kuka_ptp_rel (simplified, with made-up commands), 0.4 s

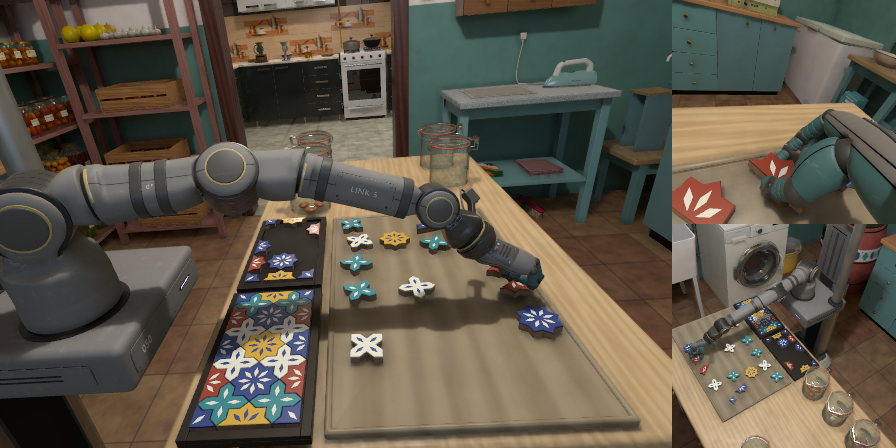R joints -20 83 -43 33 34 26 59, 770 80 811, 36 36 -86, 73 -68 2, 10, tips 13 23 104, 13 55 105, 5 37 58. Torso joints 507. Base. Camera 491 -485 1223, -4 90 -44, 100 1 -8

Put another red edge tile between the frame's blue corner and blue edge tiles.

PTP_REL {A1 -5.27, A2 -14.78, A3 8.61, A4 22.42, A5 1.16, A6 -8.62, A7 -14.37}
GRIP(0.0)
SET_middle({middle_x 0.0, middle_y 0.1, middle_z -1.9})
